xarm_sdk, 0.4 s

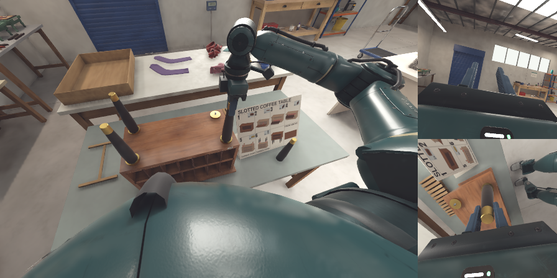R 444 -206 426, 0 0 -100, -98 22 0, 26. L 522 260 782, 89 -9 45, -10 -100 0, 42. Base. Head -17 52. Camera 101 -22 747, 59 -18 -79, -29 -96 0
right.set_servo_cartesian([443.8, -205.8, 426.4, -180.0, -0.1, -102.5])
right.set_gripper_position(204)
left.set_servo_cartesian([521.6, 259.7, 781.8, -0.4, -62.9, 174.8])
left.set_gripper_position(324)
base.move(0.0, 0.0, 0.0)
head.move(-17.0, 52.1)

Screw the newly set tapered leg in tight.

right.set_servo_cartesian([442.8, -205.5, 426.4, -180.0, -0.1, -105.7])
right.set_gripper_position(297)
left.set_servo_cartesian([521.2, 259.8, 782.1, -0.4, -62.9, 174.8])
base.move(-0.1, 0.1, 0.0)
head.move(-17.0, 52.0)
